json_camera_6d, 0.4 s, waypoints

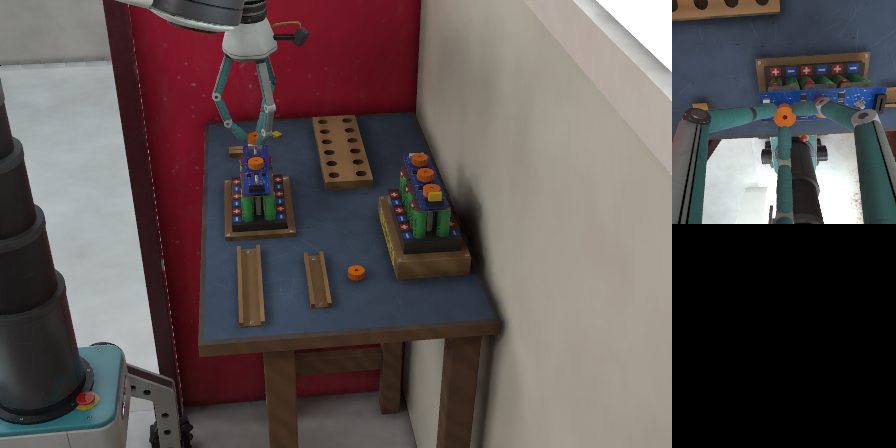R -135 -149 1489, 0 84 55, -46 49 -74, 19, tips 0 -15 199, 14 8 200, -14 9 199. Camera 804, -1 -84 -55
{"arm": {"position": [-0.135, -0.149, 1.489], "rotation": [0.890, 0.250, -0.382, -0.456, 0.488, -0.744], "gripper": 0.019, "thumb": [0.000, -0.015, 0.199], "index": [0.014, 0.008, 0.200], "middle": [-0.014, 0.009, 0.199]}}

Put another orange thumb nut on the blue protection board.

{"arm": {"position": [-0.135, -0.141, 1.495], "rotation": [0.886, 0.252, -0.388, -0.463, 0.487, -0.741], "gripper": 0.005, "thumb": [0.000, -0.008, 0.197], "index": [0.003, 0.002, 0.195], "middle": [-0.003, 0.004, 0.196]}}
